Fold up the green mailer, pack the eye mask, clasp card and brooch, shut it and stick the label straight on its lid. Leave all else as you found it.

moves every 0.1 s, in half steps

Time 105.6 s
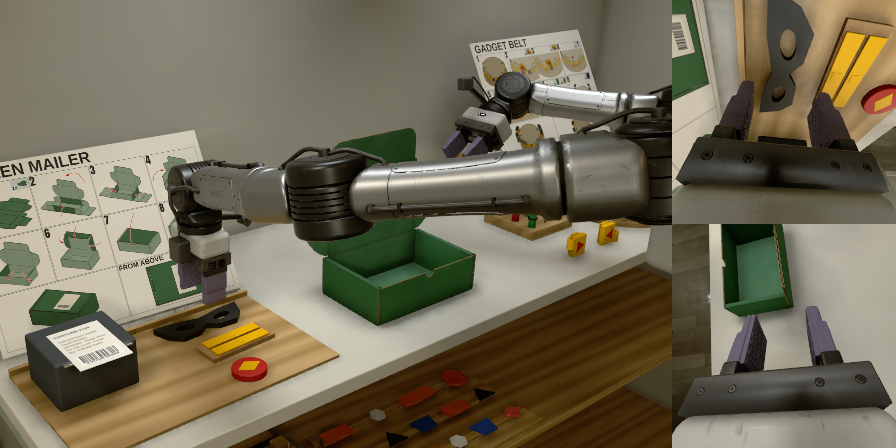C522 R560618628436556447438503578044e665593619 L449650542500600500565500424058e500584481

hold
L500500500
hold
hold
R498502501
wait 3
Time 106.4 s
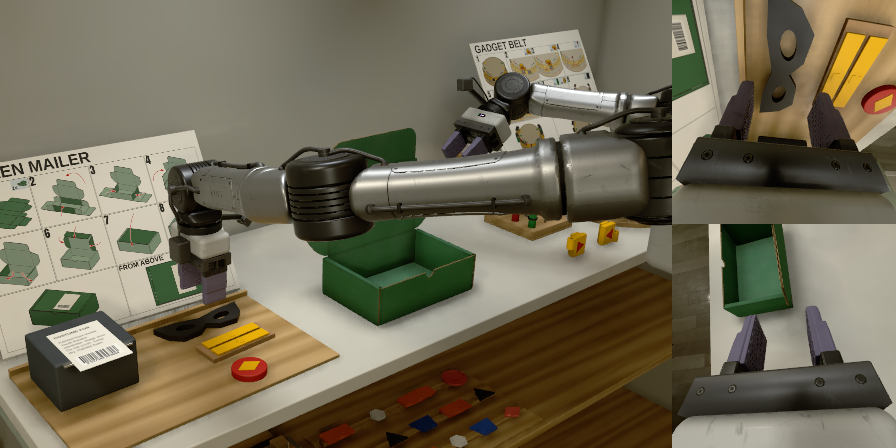C522 R560618628436556447438503578044e664593619 L449650542500600500565500424058e500584481

L499538503
L498570504
L500570504
L498548501
L497528499
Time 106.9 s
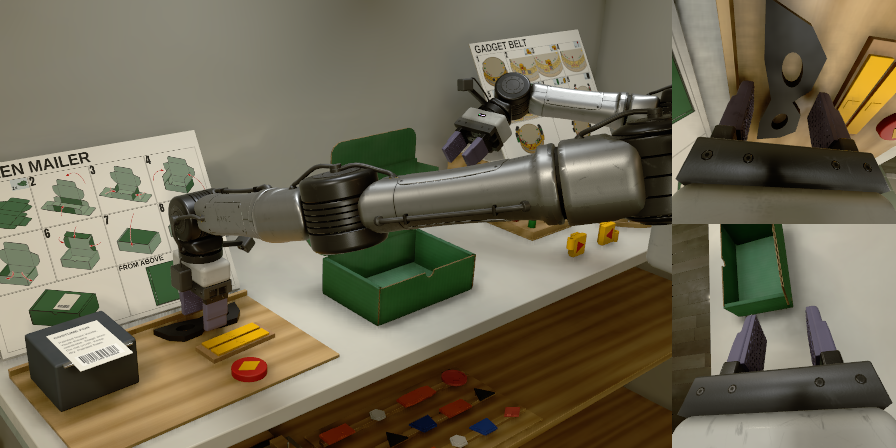C522 R560618628436556447438503578044e664593619 L448663543500600500565500424058e504592489

L500514500
hold
hold
L497500499500500500460
L497500499500500500460
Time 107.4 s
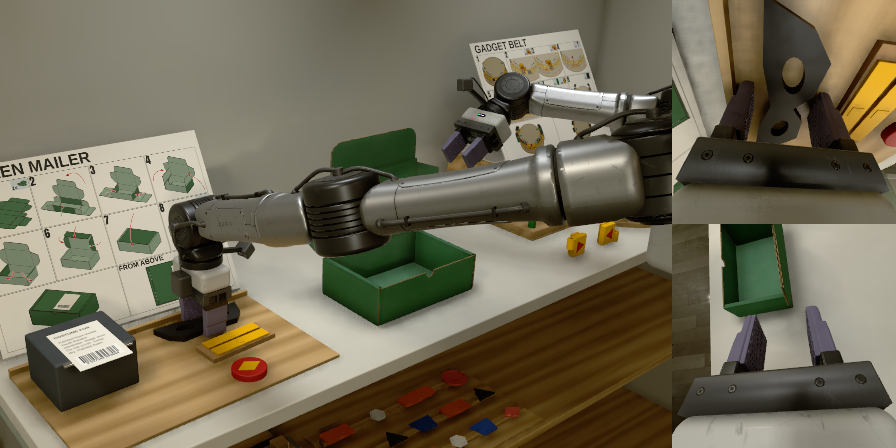C522 R560618628436556447438503578044e664593619 L448665542500600500565500424058e505593490

L500500500500500500460
L502500499500500500460
L500500500500500500460
L500500500500500500460
hold
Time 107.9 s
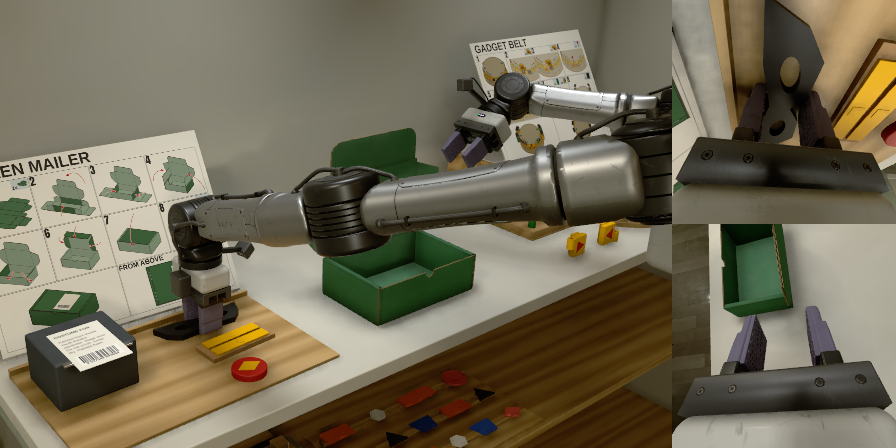C522 R560618628436556447438503578044e664593619 L448665543500600500565500424034e505593490

L500496500
L499486498
L500462500
L500446500
L497460499
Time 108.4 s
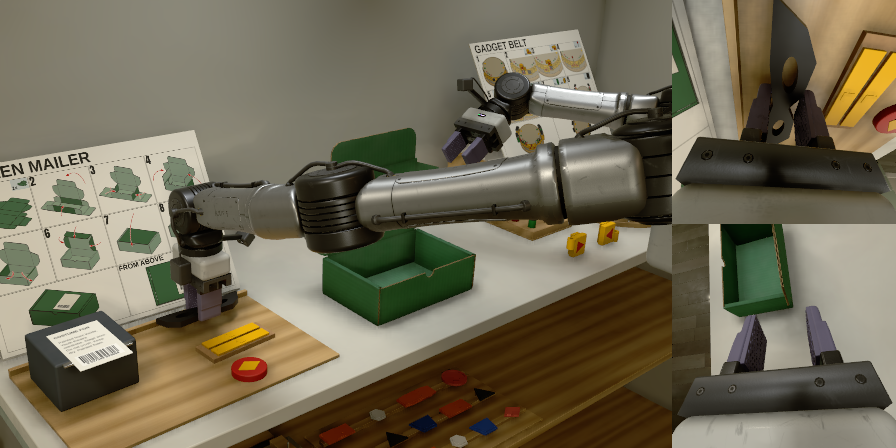C522 R560618628436556447438503578044e664593619 L448658542500600500565500424027e502589485

hold
hold
hold
L530464515503500501500e484474468
L563430531504500502500e474454446
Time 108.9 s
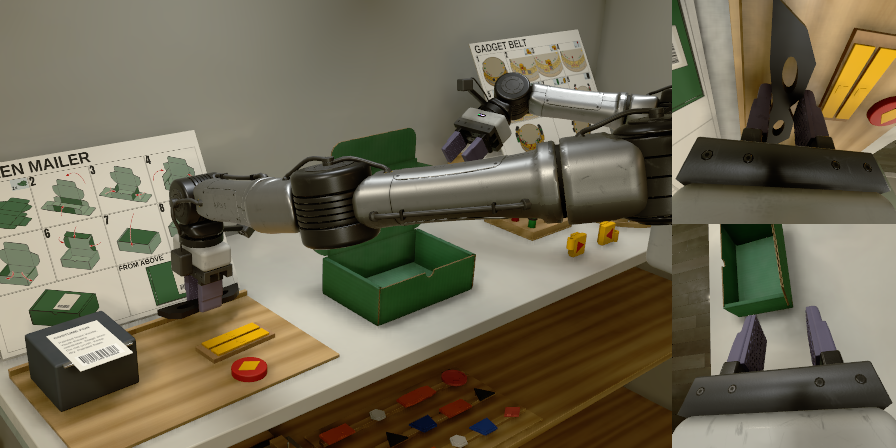C522 R560618628436556447438503578044e664593619 L449655543500600500565500424026e500586482

L583424533504502502500
L595436533504502502500
L606454532504500502500
L613472528504500502500
L619486527504502502500e498492492
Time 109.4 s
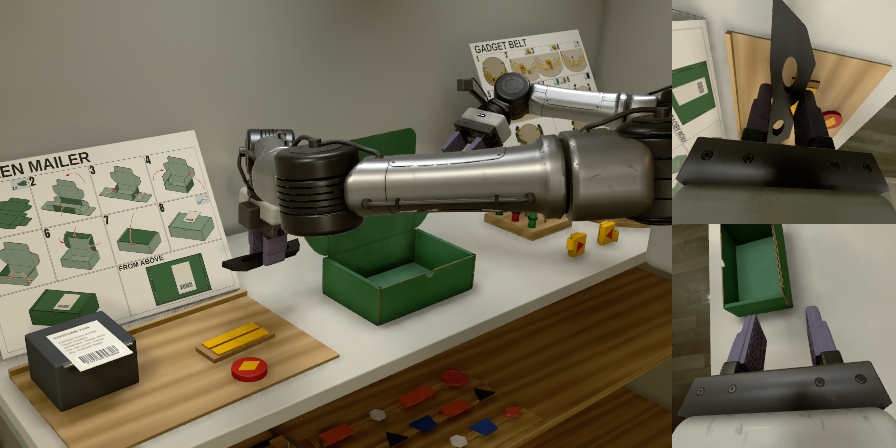C522 R560618628436556447438503578044e664593619 L474638552496600504565506424026e496579472

L620496528504502502500e501498506
L618500536505500501500e505502525
R500500500 L615502547505500501500
L605502560504502502500
L598504571504502502500
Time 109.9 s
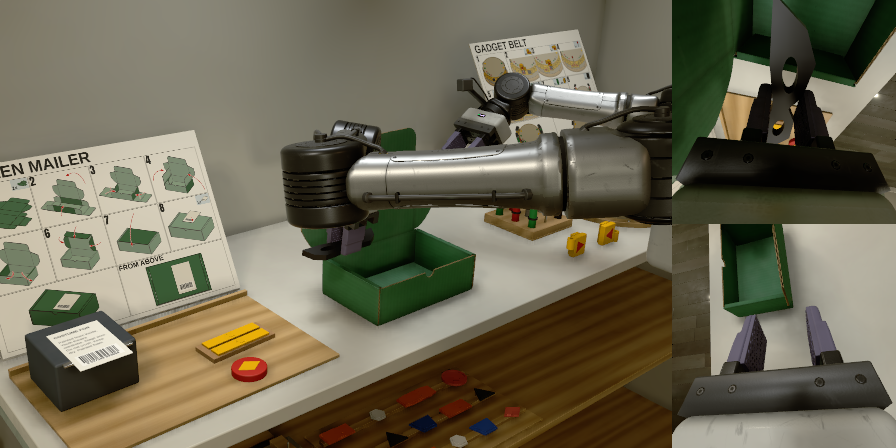C522 R560618628436556447438503578044e664593619 L508637564493599509563511423026e499579480

L590514577505502504500
L580528576505500504500e537518585
L555562556505500504500e535530565
L524594534505502504500e530548536
L502598520e525552520
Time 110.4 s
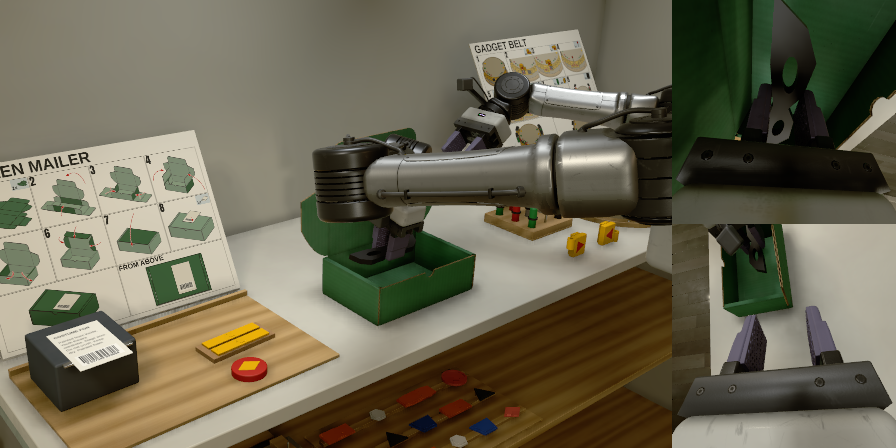C522 R560618628436556447438503578044e664593619 L526648581489599512562516424026e508587499

L489580518e522542515
L486556515e517526513
L489536509502500499524
L495518503
hold
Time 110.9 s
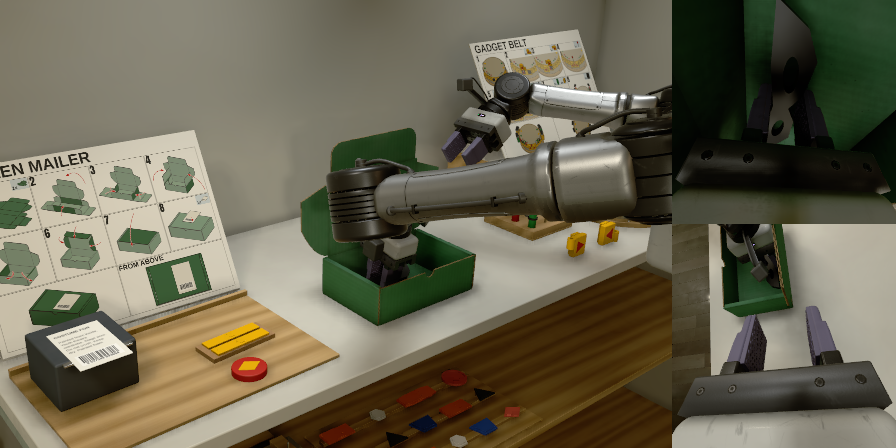C522 R560618628436556447438503578044e664593619 L524665584490599513562517423026e512595502

L498500501501500502500
hold
hold
L502500499
hold
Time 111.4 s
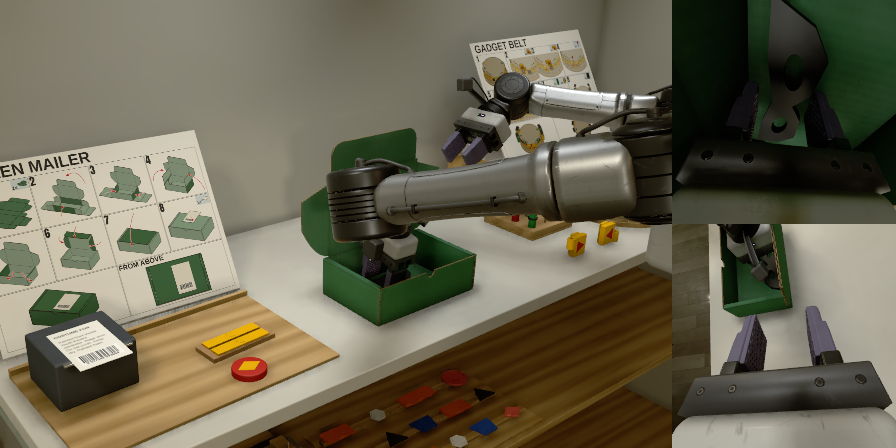C522 R560618628436556447438503578044e664593619 L523665585489598514562518423050e512594502

hold
hold
L502478496
L505450493500500500516
L503422482497498499500
L498406469495498496500
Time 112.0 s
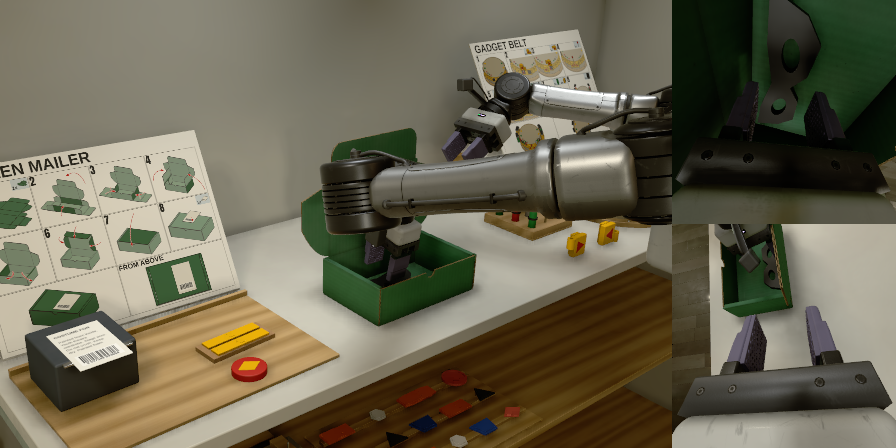C522 R560618628436556447438503578044e664593619 L524657583489598514562517424050e509590500

L479410455495498496500
L455430441495496496500
L435456431495496496500e464466429
L422478427495498496500
L414492427495498496500
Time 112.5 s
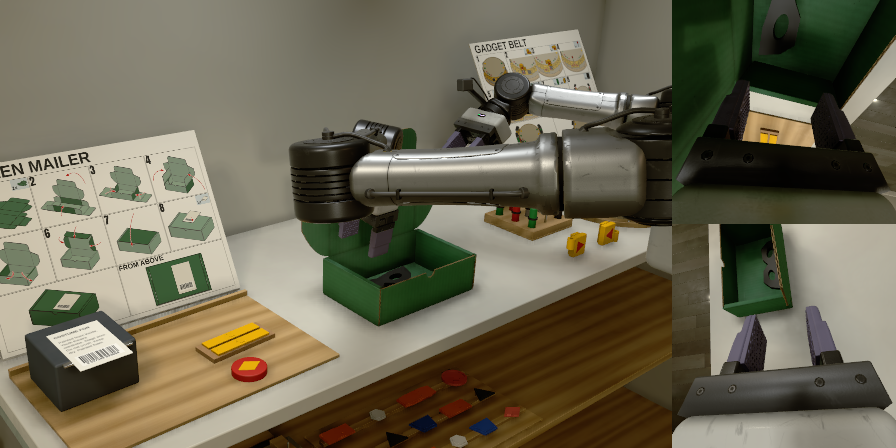C522 R560618628436556447438503578044e664593619 L514639568492599510565512425066e499580483

L414496430494498494500
L412498431495498496500
L412500431495496496500
L412502431494496497500e492488445
L413508432494498497500e495488450
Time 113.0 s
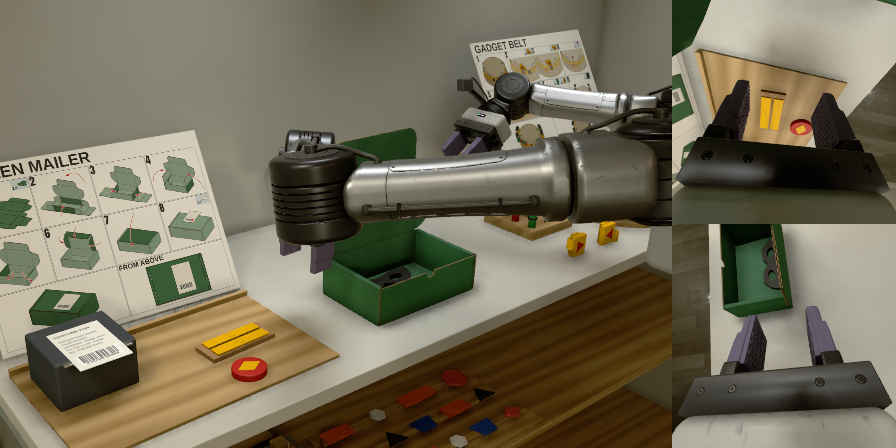C522 R560618628436556447438503578044e664593619 L487638547497600504567505426066e495578465

L414520434496498498500e497500458
L417536435496498498500e499508466
L424550440496496498500
L431554447496496498500
L459534468
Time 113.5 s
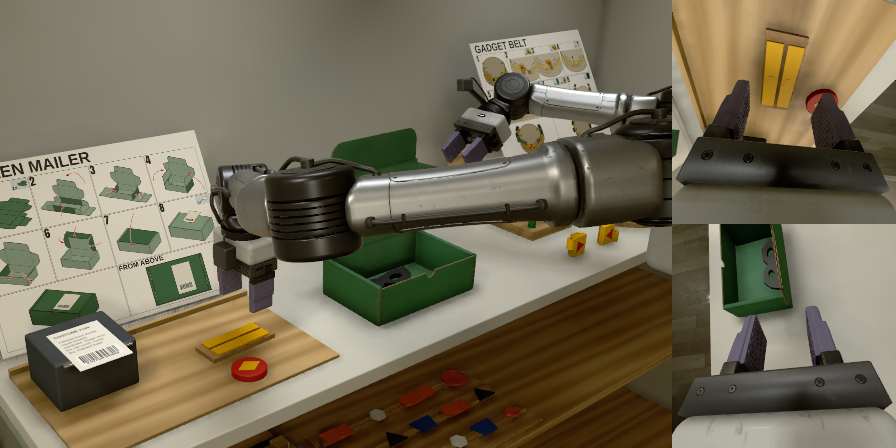C522 R560618628436556447438503578044e664593619 L465648530500600501569500428066e495581457

L487510489
hold
L501500502
hold
hold
L499536503
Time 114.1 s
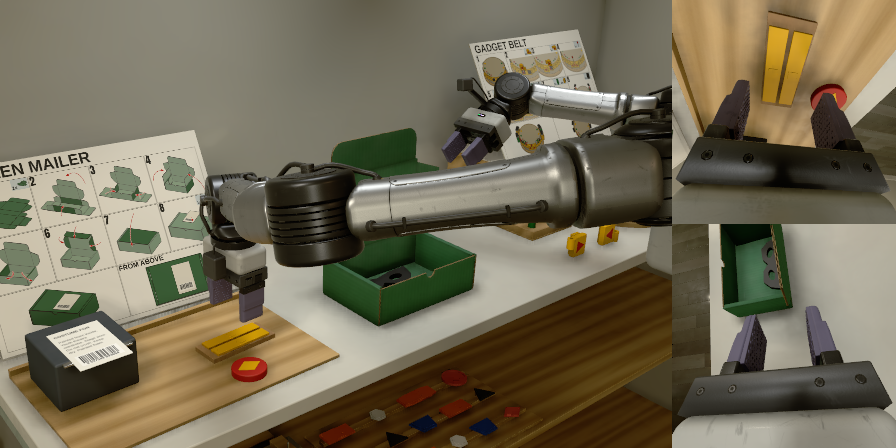C522 R560618628436556447438503578044e664593619 L464650528500600500569500428066e495581456

L497570502
L500570500
L500548500500500500500
L498526501
L498512501
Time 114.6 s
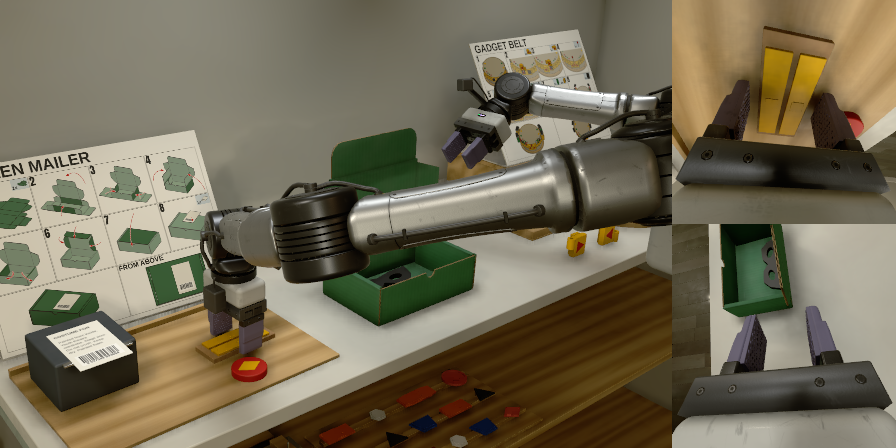C522 R560618628436556447438503578044e664593619 L463664529500600500569500428066e497588460

L500504500
hold
L500500500500500500460
L500500500500500500460
L500500500500500500460
hold
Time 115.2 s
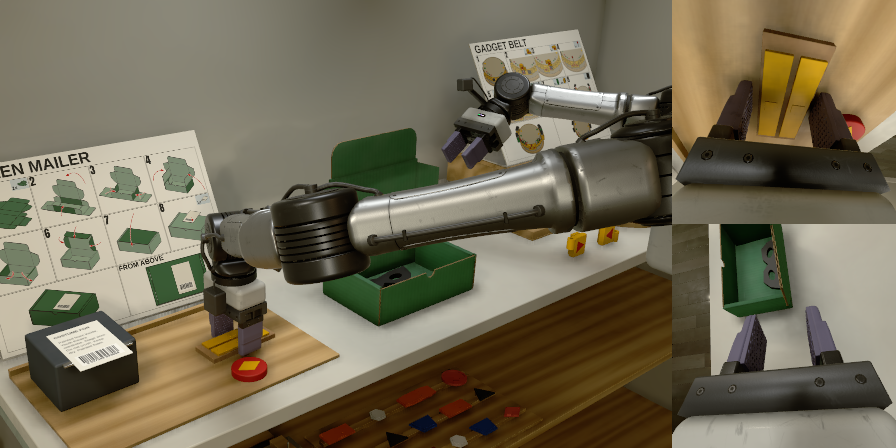C522 R560618628436556447438503578044e664593619 L463665529500600500569500428057e497589460

L500500500500500500460
L500500500500500500460
L500498500500500500490
L500494500500500500490
L500484500500500500490
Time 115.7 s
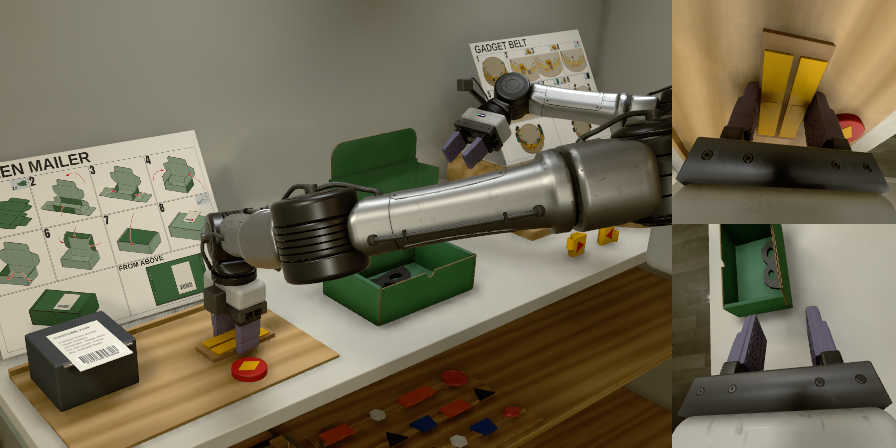C522 R560618628436556447438503578044e664593619 L463664529500600500569500428049e497588460

L500464500
L500448500e492468491
L498462501e496478493
L500486500e499494498
hold
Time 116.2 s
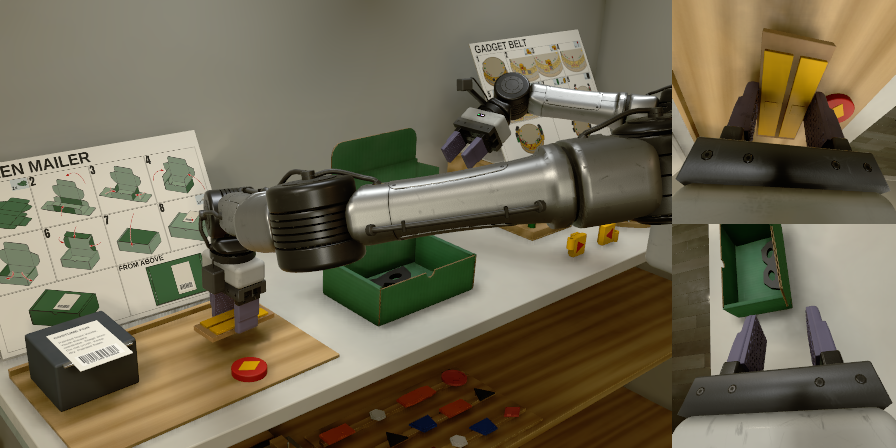C522 R560618628436556447438503578044e664593619 L463656529500600500569500428049e496584458

hold
L498500501
hold
hold
hold
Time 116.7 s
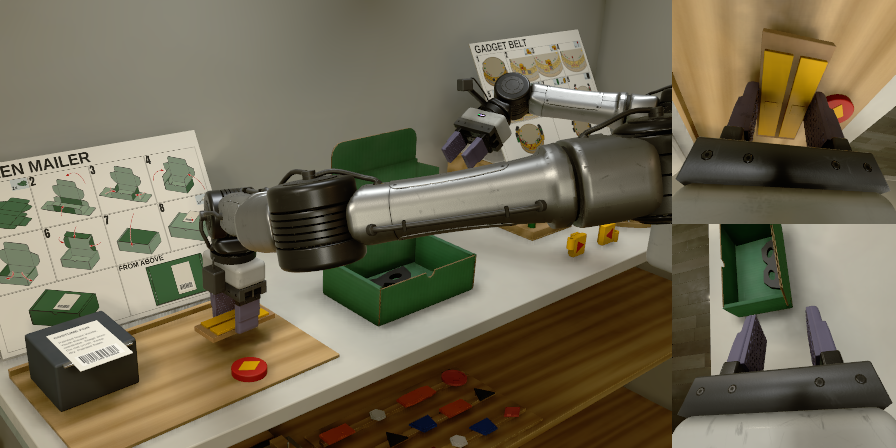C522 R560618628436556447438503578044e664593619 L463656529500600500569500428049e496584458

L526464517
L554430538500502500500
L567424549
L574436552499502498500
L583456556499504498500e499482535
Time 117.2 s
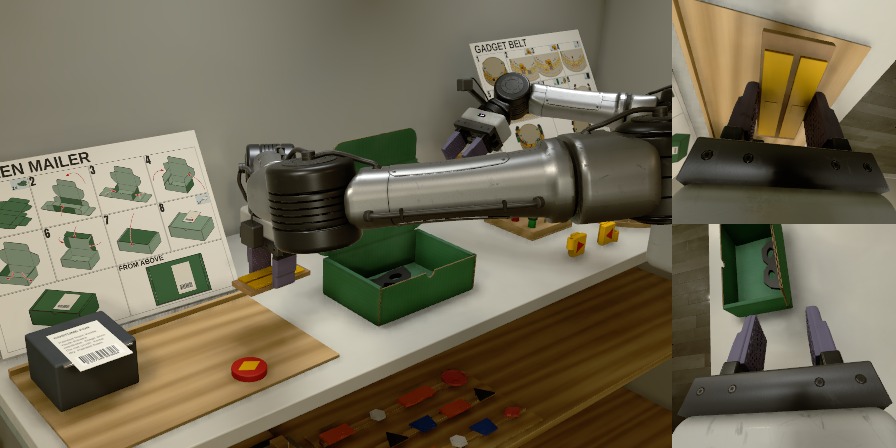C522 R560618628436556447438503578044e664593619 L479640540500600500568500426049e495579460

L588474561e501486543
L591486563500502500500
L591496563500502500500
L592500565500504500500
L592502565
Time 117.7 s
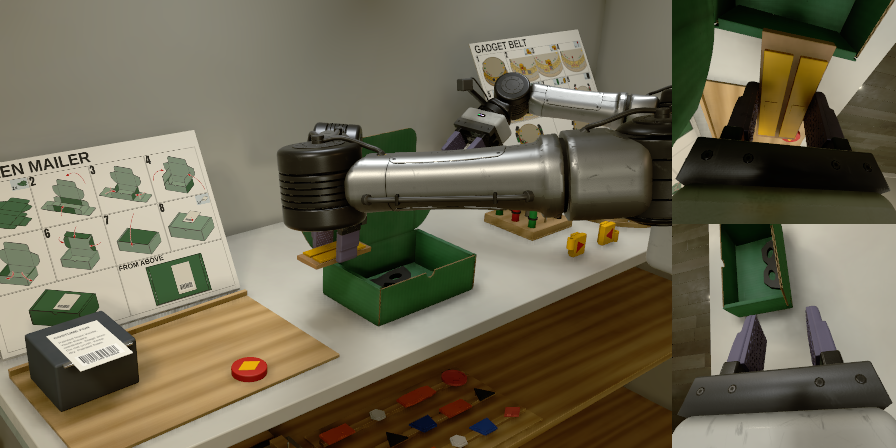C522 R560618628436556447438503578044e664593619 L504637558500600500566500425049e497579475

L592502565500502500500
L591506563500502500500e525504576
L589518560502504499500
L581534553
L556568533500502500500
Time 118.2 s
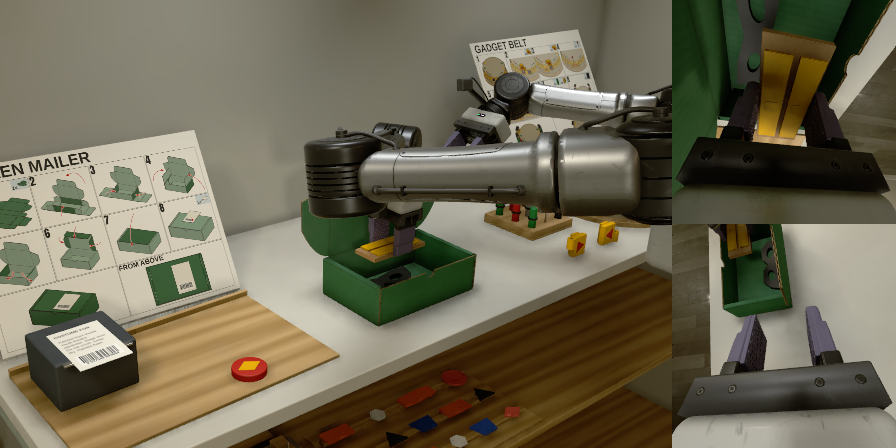C522 R560618628436556447438503578044e664593619 L528643573500600500564500423049e504582495

L529592511500502500500
L518594492
L515580482e509536495
L512556484
L506534490500500500510
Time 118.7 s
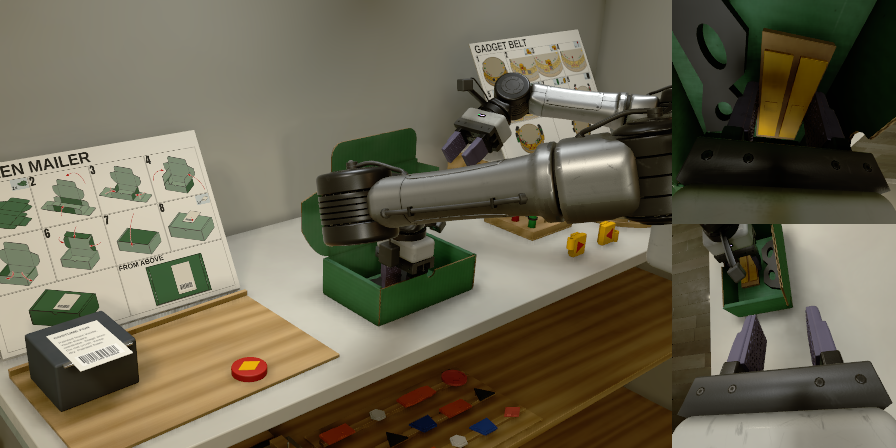C522 R560618628436556447438503578044e664593619 L532664571500600500563500423049e508594497

L501516495500500500506
hold
hold
hold
hold
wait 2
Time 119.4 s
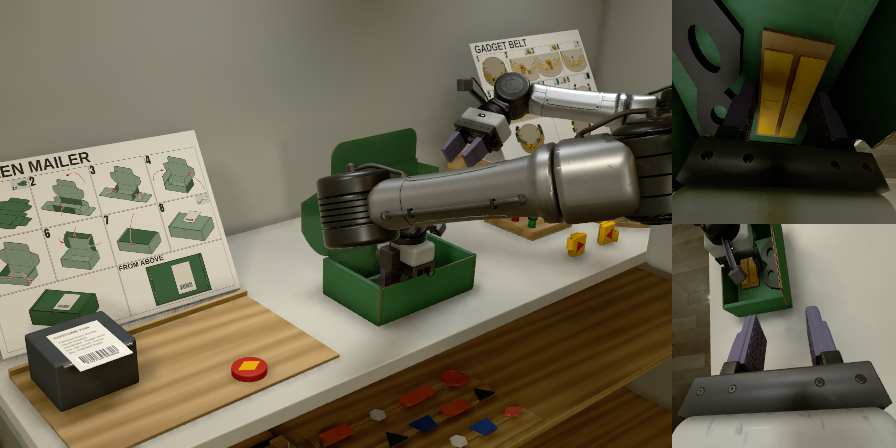C522 R560618628436556447438503578044e664593619 L532665571500600500563500423055e509595497

L497480502
L492452507500500500515
L478418515500498500500
L461400516500496500500
L439406498500494500500
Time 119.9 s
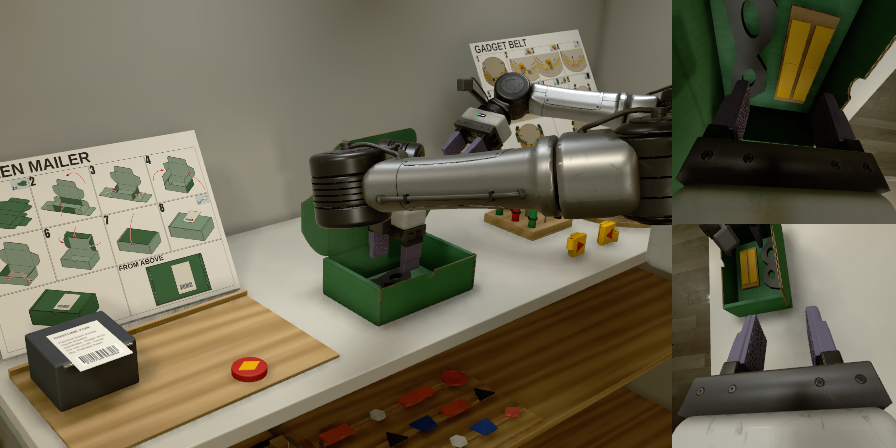C522 R560618628436556447438503578044e664593619 L528649573500600500564500424066e506587496

L421428471500492500500e469452453
L412456447500494500500
L408480428500494500500
L414494418500494500500
L419498410500494500500
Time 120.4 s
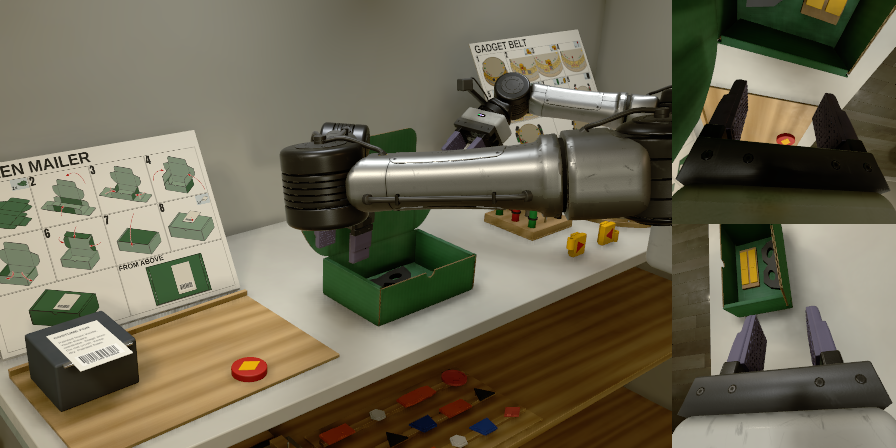C522 R560618628436556447438503578044e664593619 L502638556500600500569500428070e498579478

L425498405500494500500e481486407
L434500400498494501500
L441502398500494500500
L444510394500494500500
L441520398500494500500
